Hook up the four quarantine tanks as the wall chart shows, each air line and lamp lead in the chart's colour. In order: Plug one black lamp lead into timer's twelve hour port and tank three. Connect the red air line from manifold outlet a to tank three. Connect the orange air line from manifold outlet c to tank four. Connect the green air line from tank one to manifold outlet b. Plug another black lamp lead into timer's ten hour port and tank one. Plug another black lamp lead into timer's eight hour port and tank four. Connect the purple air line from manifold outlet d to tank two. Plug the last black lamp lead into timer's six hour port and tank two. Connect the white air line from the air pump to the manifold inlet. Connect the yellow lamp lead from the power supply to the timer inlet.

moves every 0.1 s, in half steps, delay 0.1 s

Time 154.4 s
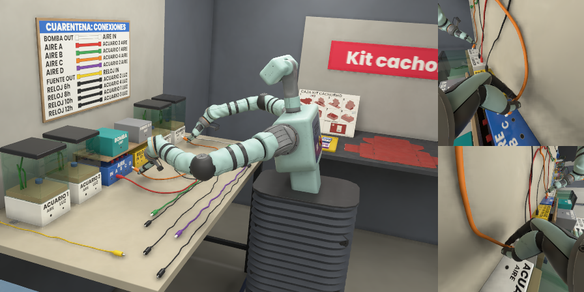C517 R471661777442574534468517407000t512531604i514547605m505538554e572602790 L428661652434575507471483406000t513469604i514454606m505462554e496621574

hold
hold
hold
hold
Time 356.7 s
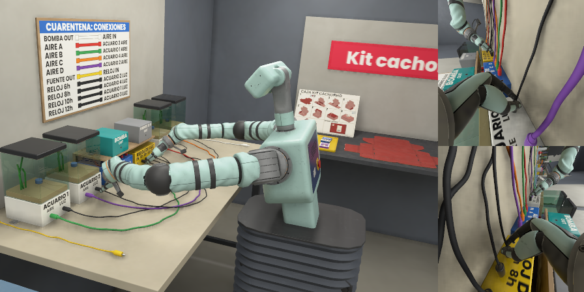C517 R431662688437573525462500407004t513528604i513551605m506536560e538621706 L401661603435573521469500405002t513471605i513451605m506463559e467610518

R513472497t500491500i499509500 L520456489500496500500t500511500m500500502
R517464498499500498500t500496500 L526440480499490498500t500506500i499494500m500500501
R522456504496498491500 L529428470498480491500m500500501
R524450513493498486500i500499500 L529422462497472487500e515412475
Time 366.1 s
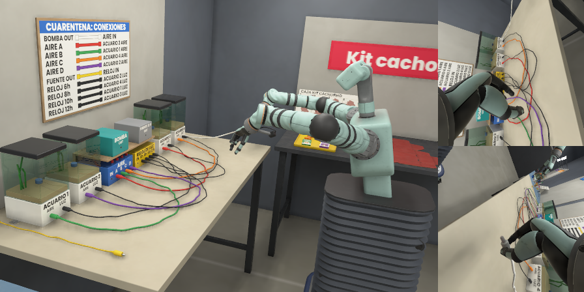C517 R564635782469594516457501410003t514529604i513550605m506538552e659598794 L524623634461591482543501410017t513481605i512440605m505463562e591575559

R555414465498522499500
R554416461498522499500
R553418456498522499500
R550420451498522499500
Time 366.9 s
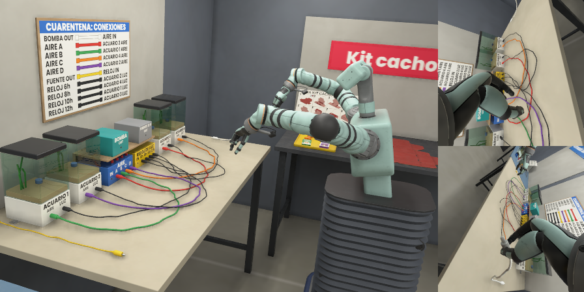C517 R585602760475594525429500430003t513529604i514550605m506538552e674580794 L524623634461590482543501410017t513481605i512440605m505463562e591575559

R501472403498522499500
R490488400498522499500e421474477
R477506401498522499500e413474470
R470520405500522500500
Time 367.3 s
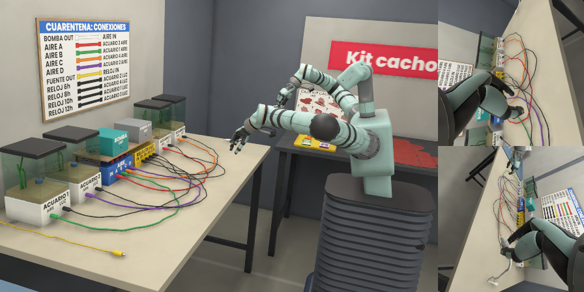C517 R584597739481594529418500443003t513529604i514550605m506538552e658575789 L524623634461590482543500410017t513481605i512440605m505463562e591575559

R464530412500522500500
R458538416498520501500
R455546422498522501500
R451550427499522502500
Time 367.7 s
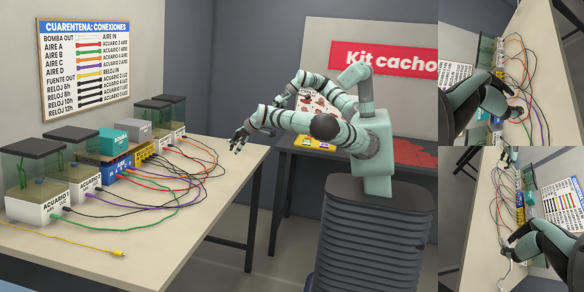C517 R575605720486594531410501457003t513529604i514550605m506538552e637572778 L524623634461591482543500410017t513481605i512440605m505463562e591575559

R450554431499522502500
R450556433498522501500
R449560437498522501500
R448562440499522502500
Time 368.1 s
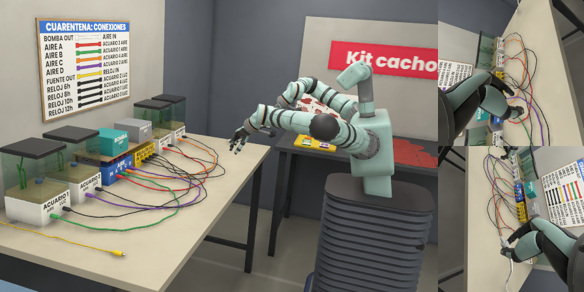C517 R563618704492594533404501474003t513529604i514550605m506538552e620574761 L524623633461591482543501410017t513481605i512440605m505463562e591575559

R447562442499522502500
R447564444498522501500
R448566447498522501500
R450566447499522502500
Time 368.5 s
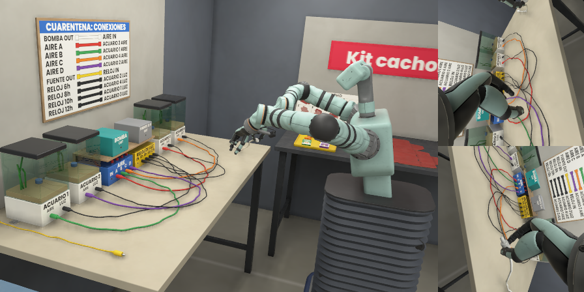C517 R551632691497594534400501491003t513529604i514550605m506538552e609581742 L524623633461591482543501410017t513481605i512440605m505463562e591575559

R452564448499520502500
R455562453498516501500
R459560458498512501500
R464558464499508502500
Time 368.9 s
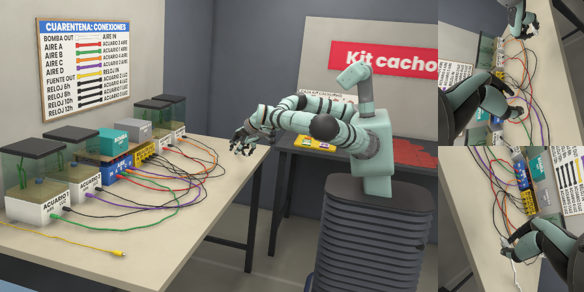C517 R540646680503594535400501505003t513529604i514550605m506538552e603592723 L524623633461591482543501410017t513481605i512440605m505463562e591575559

R471552469
R476546475
R482542483498500501500
R487536486t504527487
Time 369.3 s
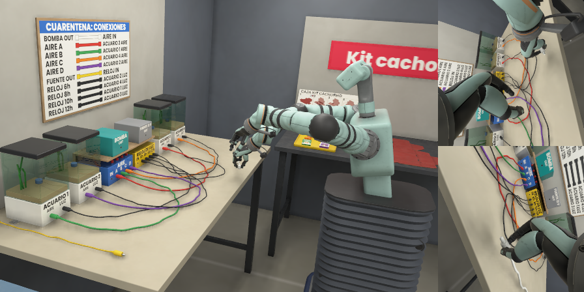C517 R533657672503594535400500508003t513529604i514550605m506538552e604601711 L524623633461591482543501410017t513481605i512440605m505463562e591575559

R492530492
R497522497
R500516500t504524489i504477489
R502512501t503516494i502484494
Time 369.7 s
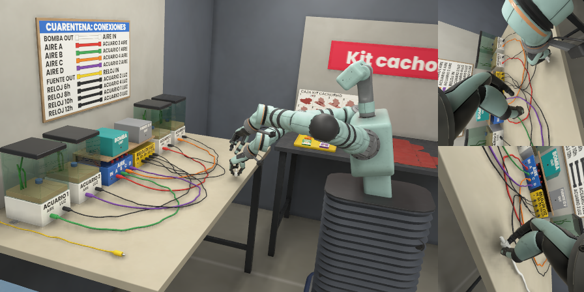C517 R531664670503594534400500508003t513529604i514550605m506538552e604606706 L524623633461591482543501410017t513481605i512440605m505463562e591575559

Rt502511496i501489496
R503498503
hold
hold
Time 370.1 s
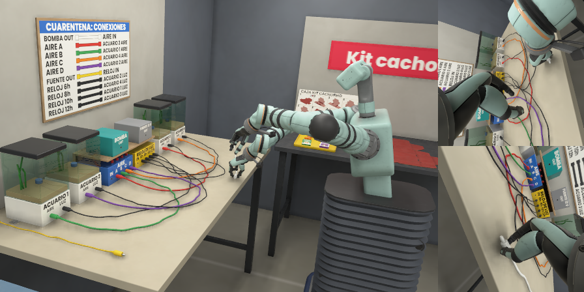C517 R531665670503594534400500508003t514529604i513550605m506538552e605606706 L524623633461591482543501410017t513481605i512440605m505463562e591575559

hold
hold
R505496503
R507496506
hold
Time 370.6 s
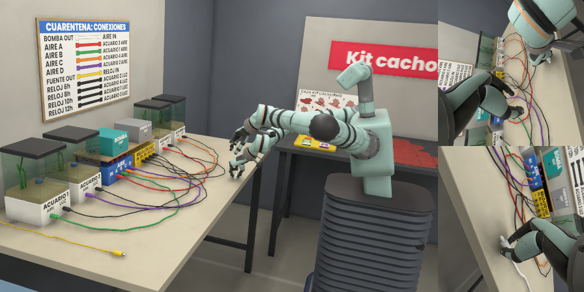C517 R531665671503594534400500508003t514529604i513550605m506538552e604606707 L524623633461591482543501410017t513481605i512440605m505463562e591575559

hold
hold
Rt500507498i501493498 Lt500495500i500505500
Rt500501500i500499500
Rt500499500i500501500 Li500505500
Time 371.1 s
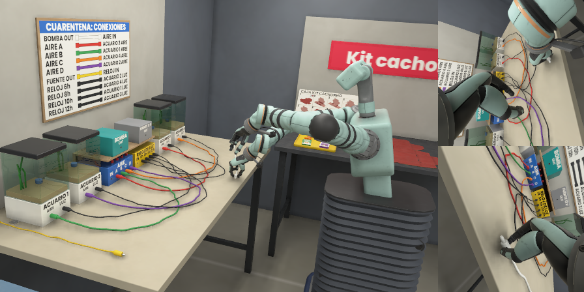C517 R531665671503594534400500508004t514528604i513551605m506538552e604606707 L524623633461591482543501410014t513479605i513442605m505463562e591575559

Rt500499500i500502500 Lt500495499i500504499
Rt500498500i500502500 Lt500499500i500501500
Rt500497500i500502500
Rt500491500i500509500m500500502
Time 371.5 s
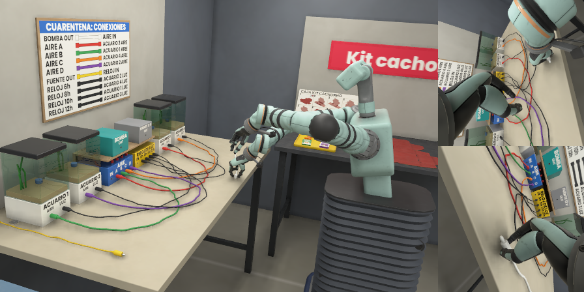C517 R531665671503594534400500508008t514526604i513553605m506538552e604606707 L524623633461591482543501410008t513475604i513445605m505463562e591575559

Rt500487500i500513500m500499506
Rm500499507
Rt499494500i500506500m499499506
Ri500501500m499500504
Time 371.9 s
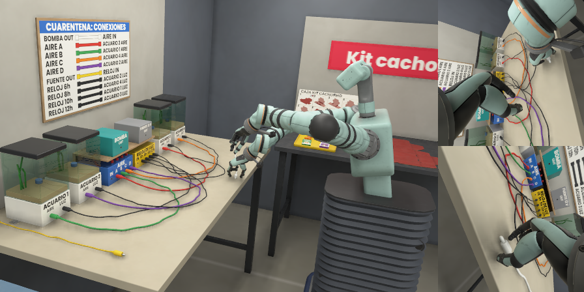C517 R531665671503594534400500508025t513514604i513566605m506537559e604606707 L524623633461591482543501410009t513476605i513445605m505463562e591575559

Rm500500503
Rm500500502
R503492503
R503486503
R504476501
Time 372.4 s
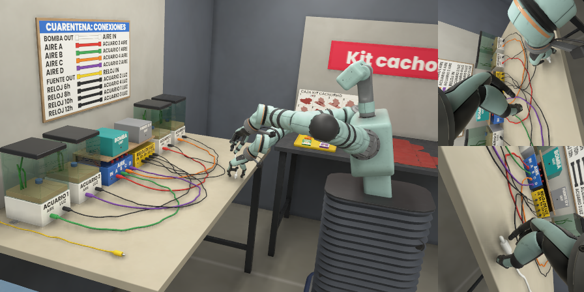C517 R531664671503594534400500508026t513513604i513565605m505537562e604606708 L524623633461591482543501410009t513476605i513445605m505463562e591575559

R503470503t500505500i500495500
R504470507t500510500i500489500
R505470520t500506499i500494499
R505466543t500499500i500498500
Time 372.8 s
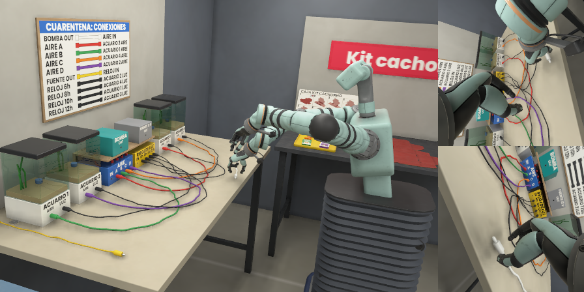C517 R531659672503594534400500508016t513519604i513559606m505537562e604602711 L524623633461591482543501410009t513476605i513445605m505463562e591575559

R505464568t500502500i500497500e495470567
R507468589501498498500
R508474602501496498500 L503498505500498500500
R507478605t500504500 L504500507500496500500
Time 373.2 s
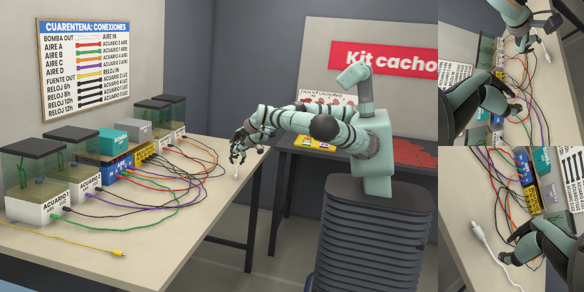C517 R532652688502594534400500506013t513521604i513556605m505537562e604596730 L524623634461591482543501410009t513476605i513445605m505463562e591575560

R509482606502498499500t501508499i501491498 L506506516500490500500
R507484605502496499500t500500501i500499500 L506514524500484500500
R506488607501496498500t500503499i500496499 L507520535500478500500
R506492607500496500500t499499501i499504501e532494575 L510526546501470498500
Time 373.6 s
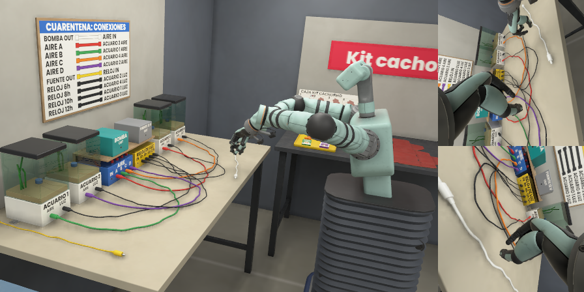C517 R533649711501594535400500503007t513525604i513551605m505537562e609594750 L525626637464591479552501414009t513476605i513445605m505463562e586575564

R507492605502496501500 L511528551501466498500
R509494606 L511530553500466500500
R509496606502496499500 L509532550502466501500
R507498605 L509530550502466499500
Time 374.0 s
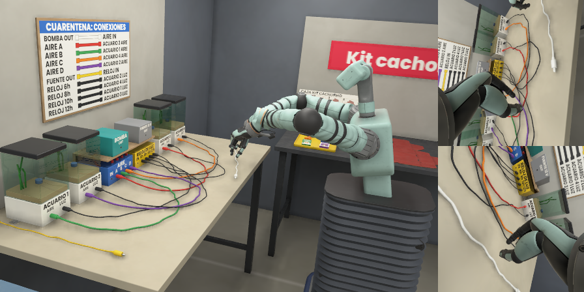C517 R534648734500593536400500501008t513525605i513554605m505537562e618593765 L527634648471591471571500430009t513476605i513445605m505463562e577575578

R505500605500496500500 L511530553502466499500
R507502605502496501500 L511530553502466501500
R509504600502496501500 L509530550502466501500
R507506591 L510530548502468501500
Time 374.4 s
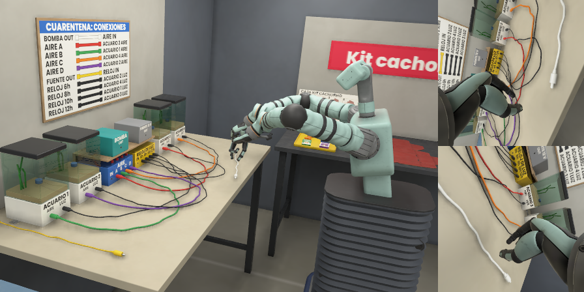C517 R535649758499593537400500497008t513525605i513554606m505537562e626596776 L529641660481592466587500451009t513476605i513445605m505463562e570575596

R505506580500498500500e521506520 L510528546502470501500e485506587
R507506568502498501500 L508526541502472501500
R506504555502498501500 L507522535502474501500
R505502545 L507518529502478499500
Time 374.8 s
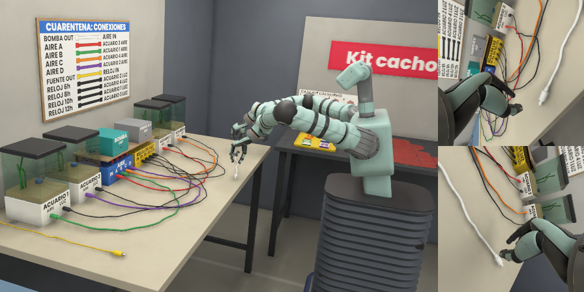C517 R536651773499593537400500495008t513525605i513554606m505537562e630596779 L530648669488592463595500470009t513476605i513445605m505463562e568576609

R502502530499498502500 L506514524500484500500
R504500518 L506510518500488500500
R504498509502500501500 L505506514502490501500
R501496502 L502504507502492501500
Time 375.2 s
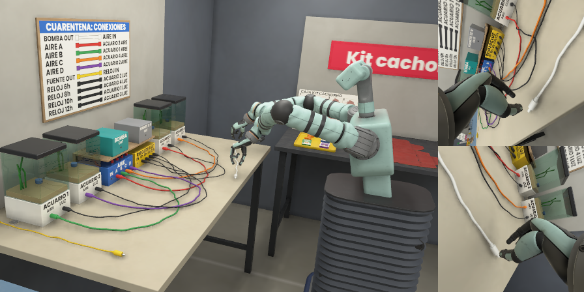C517 R537653782498593537400500494008t513525605i513554606m505537562e633598781 L531652675494593463599500485009t513476605i513445605m505463562e568578621

L501502502
hold
hold
hold
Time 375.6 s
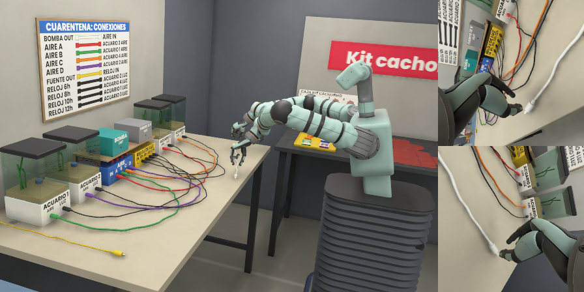C517 R537653782498593538400500494008t513525605i513554606m505537562e633598781 L532653676495593463599500487009t513476605i513445605m505463562e568579622

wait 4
R502496494
hold
R502496494
hold
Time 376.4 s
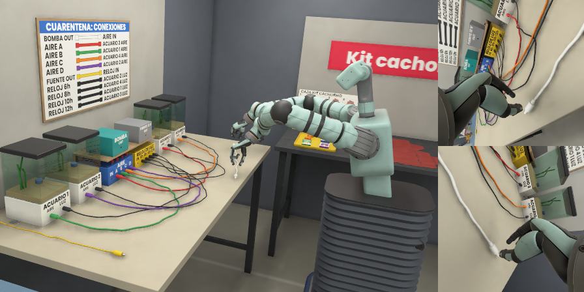C517 R536653781498593538400500494008t513525605i513554606m505537562e632598781 L532653676495593463599500487009t513476605i513445605m505463562e568579622

hold
hold
R501500498504500501500 L502500499496500501500
R501504498508500500500 L502504499491502502500
R499510498515498500500 L502510499487504503500
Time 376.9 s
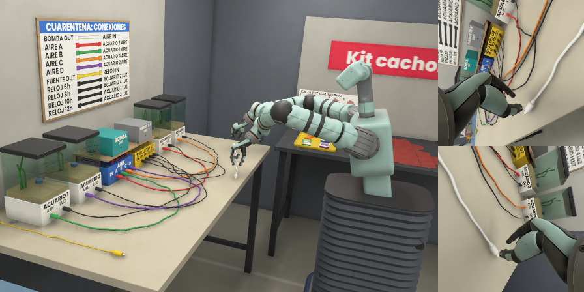C517 R536653781497592540400500494008t513525605i513554606m505537562e632598781 L532653676495592461599500487009t513476605i513445605m505463562e568579623

R497514495520498501500 L502516499481504503500
R497518495522498502500 L502518501479504503500
R497518495520498501500 L504518501479504503500
R498516493520498501500 L504516499481504503500
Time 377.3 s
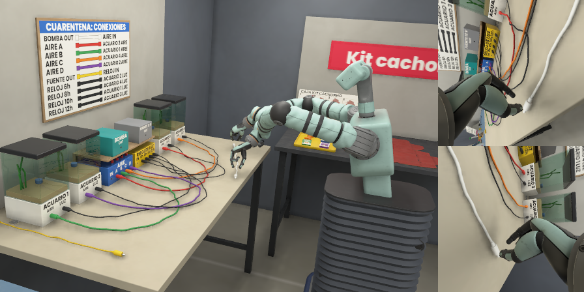C517 R535657781496585552400500493008t513525605i513554606m505537562e629601779 L532657676492585448599500484009t513476605i513445605m505463562e569582631

R499514496518500503500 L504512499482504504500
R501512496516500502500 L502512499484504504500
R501512496514498502500 L502512501489502503500
R501512496510498501500 L502512499491502502500
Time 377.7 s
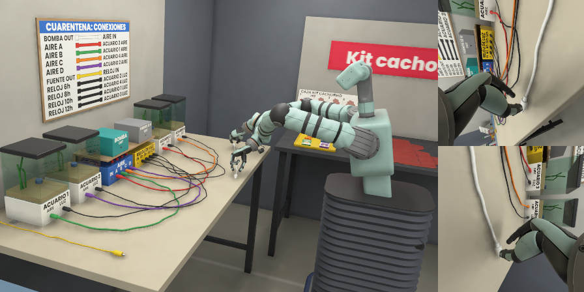C517 R535661781495578563400500492008t513525605i513554606m505537562e628603777 L532661676488577438598500481009t513476605i513445605m505463562e570585636

R501514496508500500500 L502514499493502502500
R501514498 L502516499
R501514498t500503500i500499500 L501514498t500497500i500503500
R503508497t500502500i500498500 L502508499500500500500t500496499i500504499
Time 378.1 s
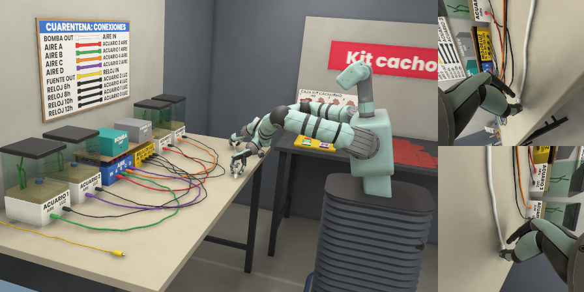C517 R534664781495575566400500492008t513525605i513554606m505537562e626606776 L532664676487575435598500480009t513476605i513445605m505463562e570588638

R502502499 L503504497t500498500i500502500
Lt500496499i500504499
L502498499t500492498i501508498m500500498
Rt500504500i500496500 Lt500499500i500501500m501500500
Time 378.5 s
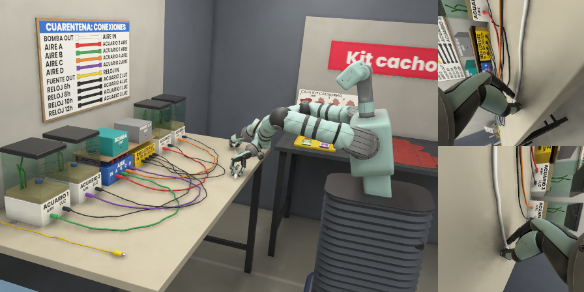C517 R534665781495575566400500491006t512527605i513552606m505537562e626606776 L532665676487574435598500480003t513472604i513449605m505463562e570589638

Rt501507500i501494500 Lt500496499i500504499m500500499
Ri501494500 Lt501492498i501508498m500500497
Rt500505499i501493499 Lt501491497i502509497
Rt500505498i501494498 Lt501491497i502509497
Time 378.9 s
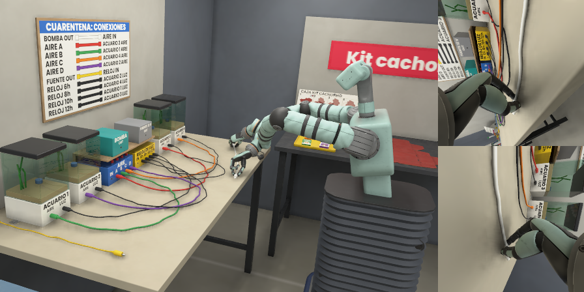C517 R534665781495575566400500491000t513531605i513549606m505537562e626606776 L532666676487575435598500480000t513469604i513452605m505463560e570589638

Rt501510496i502489496m500500498 Lt501490497i502510497m500500497
Rt501516495i503484494m500500497 Lt501492498i501508498
Rt501516495i503483494 Lt500496499i500504499m500500497
Rm500500497 Lt500494498i500506498
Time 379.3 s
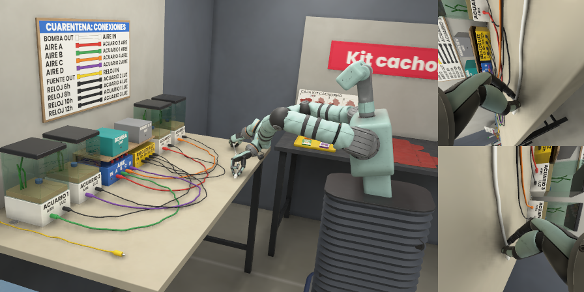C517 R534665781494574566400500491000t513533605i514548606m505537560e626606776 L532665676487575435598500480000t513469604i514452605m505463557e570589638

Rt501515494 Lt500495498i500505498m500500498
Rm500500497 Lt500495499
Rt501516494i503483493
hold
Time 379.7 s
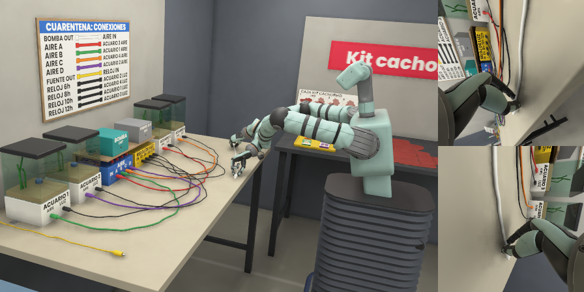C517 R534665781494574566400500491000t513533605i514548606m505537557e626606776 L532666676487575435598500480000t513469604i513452605m506463554e570589638

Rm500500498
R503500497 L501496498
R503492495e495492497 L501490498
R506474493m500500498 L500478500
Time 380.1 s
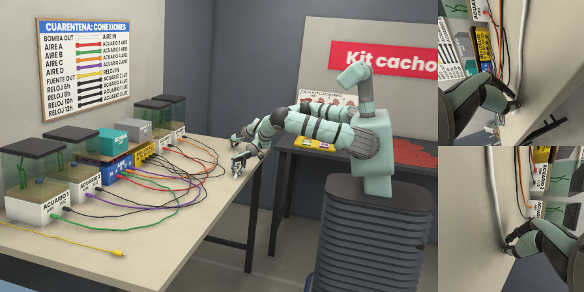C517 R534664781494574567400500492000t512533605i519547606m505537555e626605776 L532665676487574435598500480000t513469604i513452605m506463554e570589638

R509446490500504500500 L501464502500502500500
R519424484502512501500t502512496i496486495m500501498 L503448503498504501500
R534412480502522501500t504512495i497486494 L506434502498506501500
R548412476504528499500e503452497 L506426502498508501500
